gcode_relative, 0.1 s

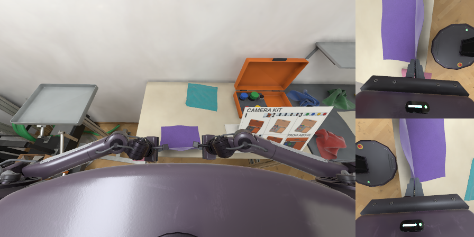R 308 -120 82, 27 27 -92, 96 -2 28, 2. L 298 95 83, 26 -27 -92, -96 1 -28, 2. Base. Head 0 60. Camera 119 0 727, 50 0 -87, 0 -100 0

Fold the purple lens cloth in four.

T1 G91 G1 X6.5 Y0.4 Z1.7 A0.0 B2.5 C-0.2 S0.0
T2 G91 G1 X6.6 Y0.7 Z2.8 A0.5 B2.5 C0.0 S0.0
